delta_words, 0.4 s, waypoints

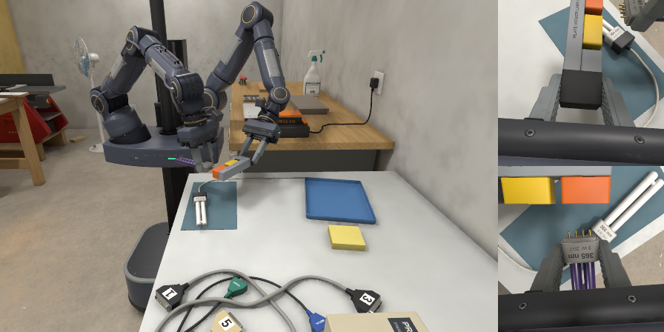R -125 360 822, 17 98 -7, -51 3 -86, 36. L 1 358 877, -43 67 -60, -81 0 58, 39. Camera 479, 0 40 91, 100 -1 0

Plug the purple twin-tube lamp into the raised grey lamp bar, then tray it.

R right 14 up 1 near 16 cw 4 close 10 L right 0 cw 1 close 39
